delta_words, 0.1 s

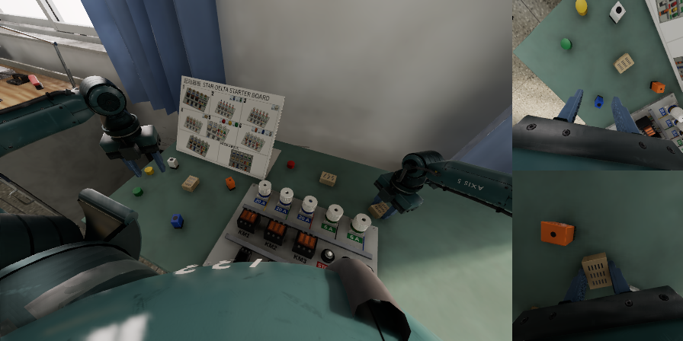R 402 532 324, 0 100 0, 27 0 -96, 37. L -292 378 357, 2 100 1, 96 -2 27, 52. Base. Head 25 47. Camera 549, 0 73 68, 100 0 0

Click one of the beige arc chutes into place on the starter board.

R up 21 close 37 B500500500
